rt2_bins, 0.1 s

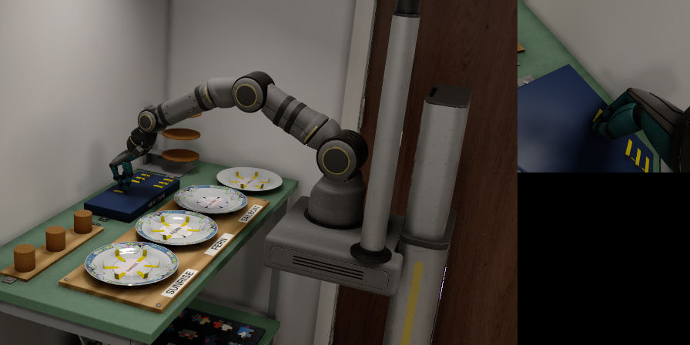R 661 -28 34, -14 0 -99, 99 0 -14, 0, tips 13 32 104, 14 42 105, 5 37 61. Base. Camera -234 1490 731, 30 -89 -34, -94 -34 8

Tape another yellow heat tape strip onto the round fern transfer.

0 126 129 135 128 128 126 255 128 128 128 128 128 127 128 128 127 128 128 128
